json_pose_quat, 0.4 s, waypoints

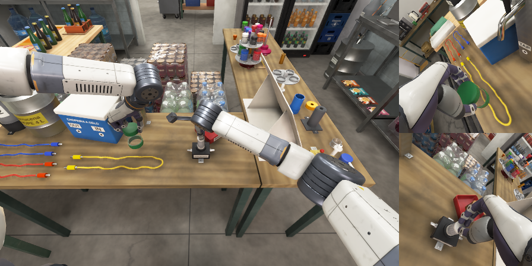R 607 89 120, 0 1 -100, 99 14 0, 5, tips 15 36 125, 23 55 125, 6 57 125, -10 40 66, -21 39 60. L 518 315 210, 0 0 -100, 4 -100 0, 46, tips 15 -15 124, 23 -76 125, 6 -76 125, -10 -43 56, -22 -42 51. Base. Head 10 48. Camera 126 13 662, 67 11 -74, 17 -99 0
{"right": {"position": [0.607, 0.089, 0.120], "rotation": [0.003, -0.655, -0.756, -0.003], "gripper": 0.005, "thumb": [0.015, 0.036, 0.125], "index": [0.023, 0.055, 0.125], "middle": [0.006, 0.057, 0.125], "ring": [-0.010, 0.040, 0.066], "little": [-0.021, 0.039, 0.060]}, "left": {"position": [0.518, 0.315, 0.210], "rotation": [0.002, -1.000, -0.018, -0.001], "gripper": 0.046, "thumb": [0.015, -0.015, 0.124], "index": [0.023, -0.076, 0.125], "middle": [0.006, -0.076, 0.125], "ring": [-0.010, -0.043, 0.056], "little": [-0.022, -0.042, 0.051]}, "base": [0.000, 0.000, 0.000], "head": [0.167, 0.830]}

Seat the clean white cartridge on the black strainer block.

{"right": {"position": [0.607, 0.087, 0.089], "rotation": [0.002, -0.654, -0.756, 0.002], "gripper": 0.006, "index": [0.024, 0.057, 0.125], "middle": [0.007, 0.057, 0.126], "ring": [-0.011, 0.040, 0.066]}, "left": {"position": [0.519, 0.315, 0.209], "gripper": 0.031, "thumb": [0.015, -0.029, 0.122], "index": [0.022, -0.068, 0.124], "middle": [0.007, -0.069, 0.123], "little": [-0.021, -0.041, 0.052]}}
